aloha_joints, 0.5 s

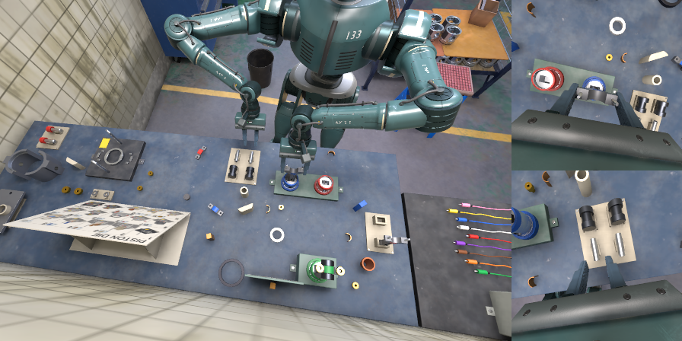R joints 96 55 -119 134 49 -62 75, 388 -175 905, 40 11 -91, 28 -96 1, 32. L joints 105 14 -111 102 81 -74 104, 468 26 967, 32 9 -94, 26 -97 0, 66. Torso joints 416. Base. Camera 814 56 1697, -37 -19 -91, -38 92 -4
[1.825, 0.247, -1.942, 1.777, 1.408, -1.297, 1.819, 0.60, 1.674, 0.958, -2.083, 2.344, 0.863, -1.085, 1.310, 0.29, 0.416, 0.000, 0.000, 0.000]

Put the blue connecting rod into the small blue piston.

[1.802, 0.242, -1.954, 1.770, 1.385, -1.285, 1.827, 0.49, 1.674, 0.957, -2.083, 2.343, 0.864, -1.084, 1.309, 0.29, 0.416, 0.000, 0.000, 0.000]
